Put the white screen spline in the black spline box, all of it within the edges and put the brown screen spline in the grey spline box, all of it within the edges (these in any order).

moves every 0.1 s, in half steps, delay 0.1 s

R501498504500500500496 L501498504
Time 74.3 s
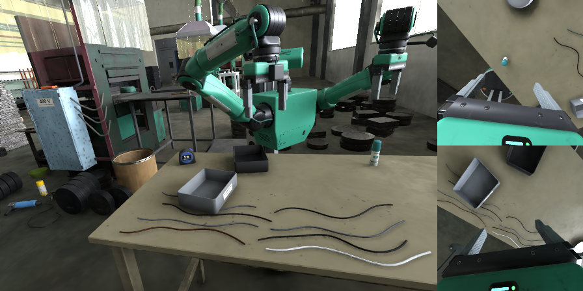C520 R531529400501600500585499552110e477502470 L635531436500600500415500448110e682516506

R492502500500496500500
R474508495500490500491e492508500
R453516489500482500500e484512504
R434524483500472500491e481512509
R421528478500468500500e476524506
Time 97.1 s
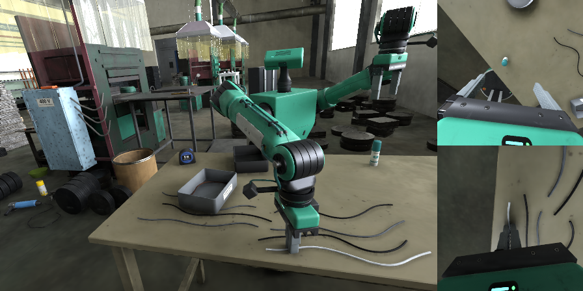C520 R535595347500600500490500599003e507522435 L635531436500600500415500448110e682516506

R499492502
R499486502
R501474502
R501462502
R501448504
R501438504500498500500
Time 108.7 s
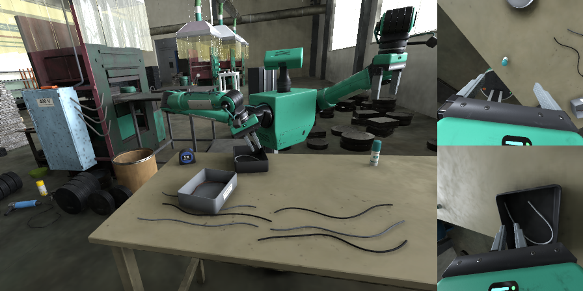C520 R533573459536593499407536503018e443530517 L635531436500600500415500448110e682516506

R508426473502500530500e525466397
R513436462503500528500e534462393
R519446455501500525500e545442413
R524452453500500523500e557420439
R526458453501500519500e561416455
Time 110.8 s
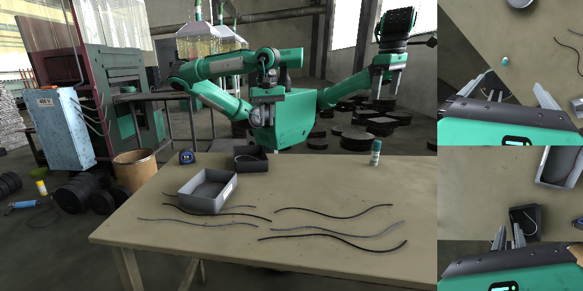C520 R540549442500600500400500503018e462504491 L635531436500600500415500448110e682516506

done
